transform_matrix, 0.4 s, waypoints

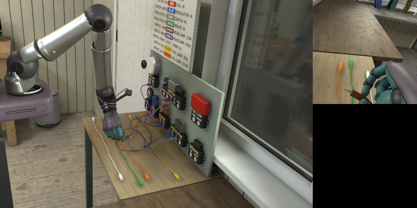R 397 -211 90, 32 -30 -90, -50 -86 11, 0, tips 18 34 107, 21 54 108, 7 45 63, -10 43 56, -22 41 51. Base. Camera -85 -1220 742, 49 78 -39, 86 -50 7
matrix: 0.808 -0.498 0.315 0.397 -0.415 -0.860 -0.295 -0.211 0.418 0.108 -0.902 0.090; gripper: 0.000; thumb: 0.018 0.034 0.107; index: 0.021 0.054 0.108; middle: 0.007 0.045 0.063; ring: -0.010 0.043 0.056; little: -0.022 0.041 0.051
base: 0.000 0.000 0.000

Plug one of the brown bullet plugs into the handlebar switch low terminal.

matrix: 0.871 -0.359 0.335 0.411 -0.283 -0.925 -0.256 -0.101 0.401 0.128 -0.907 0.131; thumb: 0.019 0.045 0.101; index: 0.021 0.043 0.101; ring: -0.010 0.042 0.056; little: -0.021 0.042 0.052
